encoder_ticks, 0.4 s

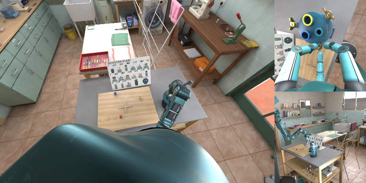R joints -2 15 111 16 -73 158, 560 49 290, 27 3 -96, -87 -42 -26, 23, tips 0 -17 151, 17 10 152, -20 12 154. Torso joints 833. Base. Head 34 57. Camera 89 39 934, 45 31 -84, 56 -83 0
2026,2220,3314,2234,1215,3845,23,0,-17,151,17,10,152,-20,12,154,833,0,0,2048,2439,2699

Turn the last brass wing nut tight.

2043,2313,3261,2327,1047,3735,21,0,-21,153,17,10,152,-16,9,152,833,0,0,2048,2439,2699
